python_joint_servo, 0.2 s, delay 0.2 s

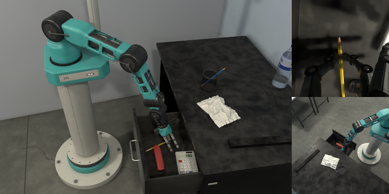R joints -50 95 68 -5 1 41, 366 446 505, 10 25 -96, 98 14 14, 3, tips 0 -9 122, 19 77 116, 0 8 124, -19 77 116. Camera 1241 68 1668, -72 21 -67, 27 96 0
arm.servo_j([-0.865, 1.664, 1.188, -0.086, 0.025, 0.723])
arm.gripper.move(0.003)
arm.move_thumb(0.000, -0.009, 0.122)
arm.move_index(0.019, 0.077, 0.116)
arm.move_middle(0.000, 0.008, 0.124)
arm.move_ring(-0.019, 0.077, 0.116)

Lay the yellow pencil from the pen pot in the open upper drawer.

arm.servo_j([-0.863, 1.695, 1.147, -0.091, 0.027, 0.722])
arm.gripper.move(0.000)
arm.move_thumb(0.000, -0.006, 0.120)
arm.move_index(0.019, 0.081, 0.112)
arm.move_middle(0.000, 0.002, 0.121)
arm.move_ring(-0.019, 0.081, 0.112)
